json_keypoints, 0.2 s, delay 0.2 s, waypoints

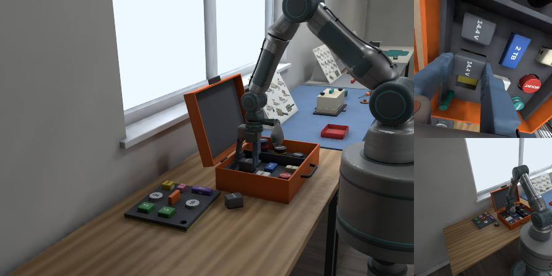R 520 -7 69, 0 0 -100, -99 -14 0, 55. Base. Camera -247 1276 685, 58 -75 -32, -80 -60 -3
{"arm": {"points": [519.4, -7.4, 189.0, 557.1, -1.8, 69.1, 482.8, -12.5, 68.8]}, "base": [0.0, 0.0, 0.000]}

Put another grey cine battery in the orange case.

{"arm": {"points": [520.3, -7.5, 166.2, 552.9, -2.6, 46.2, 488.0, -11.7, 46.1]}, "base": [0.0, -0.2, 0.000]}
